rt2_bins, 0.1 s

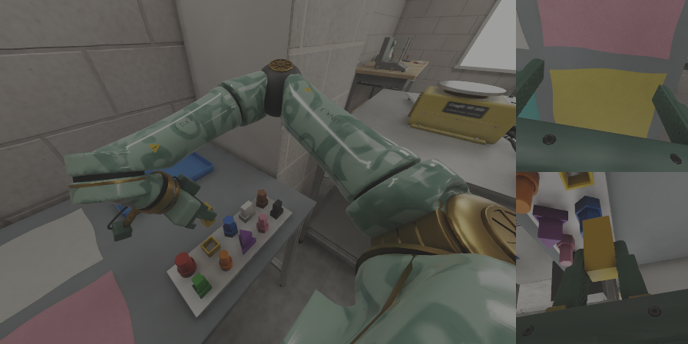R 445 -149 136, 5 -51 -86, 99 11 0, 26. L 451 296 180, -1 1 -100, -99 12 1, 110. Base. Camera 182 -60 460, 55 -54 -63, -70 -71 0

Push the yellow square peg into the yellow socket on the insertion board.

0 126 131 119 128 128 125 255 128 128 128 128 128 128 0 128 128 128
